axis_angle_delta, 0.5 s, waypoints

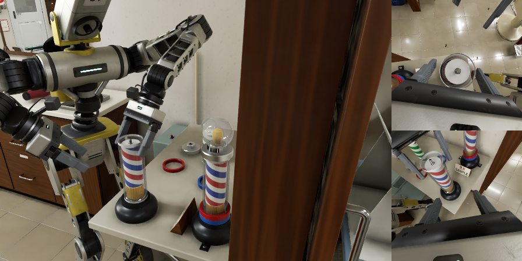R 446 -189 1036, 24 66 -71, 94 -34 1, 76. L 440 -53 1019, 6 -57 -82, -99 -11 0, 92. Base. Camera 1098 -396 1399, -68 60 -42, 66 75 0

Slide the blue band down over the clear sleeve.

right position: -0.1 0.0 0.1
left position: -0.2 1.6 2.2; rotation: -0.49 -0.48 -0.73 0.7; gripper: 9.2
base: 0.0 0.0 0.0
